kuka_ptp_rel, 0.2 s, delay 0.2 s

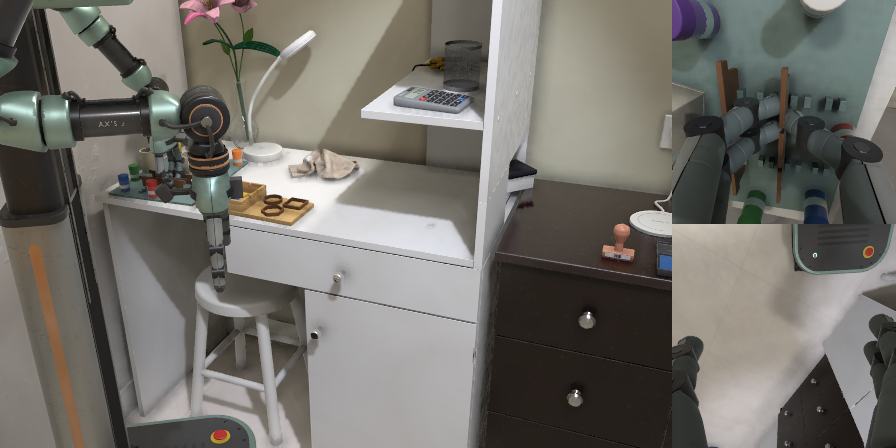R joints -40 9 128 7 -88 -84, 203 -260 942, 0 0 -100, 0 100 0, 126, tips 0 -75 146, 12 74 147, -12 74 147. L joints -49 38 83 33 -32 64, 69 502 787, 5 11 -99, -46 -88 -12, 0, tips 0 7 144, 12 -8 146, -12 -8 146. Torso joints 929. Base. Camera 245 -1255 1462, 13 89 -43, 99 -15 -2

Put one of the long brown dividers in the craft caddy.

L: PTP_REL {A1 -1.25, A2 1.09, A3 1.56, A4 -0.19, A5 -0.13, A6 1.60}
